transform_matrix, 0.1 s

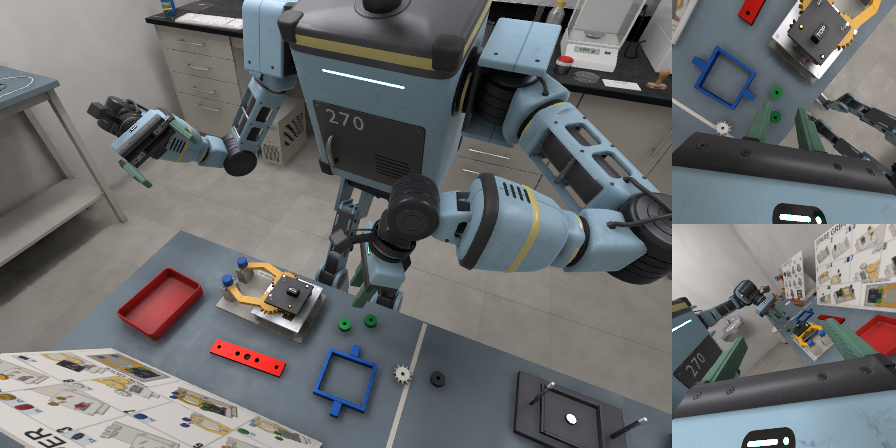R 401 -288 231, 25 97 -7, 88 -26 -40, 110. L 414 140 103, 16 -28 -95, -86 -51 0, 34. Base. Camera 750 276 618, -63 -34 -70, -48 88 1
right matrix: 0.405 0.880 0.250 0.401 -0.039 -0.257 0.966 -0.288 0.914 -0.401 -0.069 0.231; gripper: 0.110
left matrix: 0.483 -0.861 0.160 0.414 -0.815 -0.509 -0.276 0.140 0.319 0.003 -0.948 0.103; gripper: 0.034
base: 0.000 0.000 0.000

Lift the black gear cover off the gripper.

left matrix: 0.365 -0.920 0.143 0.423 -0.836 -0.391 -0.384 0.113 0.409 0.020 -0.912 0.110
